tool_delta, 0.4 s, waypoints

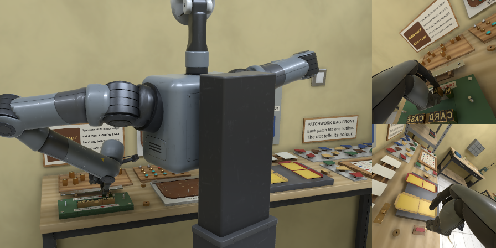R 220 355 1588, 0 100 1, 100 0 -3, 12, tips 16 26 123, 25 66 125, 6 44 75, -13 40 67. L -297 522 1337, -6 98 17, 60 17 -78, 5, tips 16 -31 123, 25 -59 125, 6 -45 63, -14 -43 56. Base. Camera 578, 0 21 98, 100 0 0

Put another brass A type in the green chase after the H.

R500500500500500500501t500500500i500501500m500500500r500500500 L502501502500502498495t502490498i499510497m500500500r500500500 B500500500
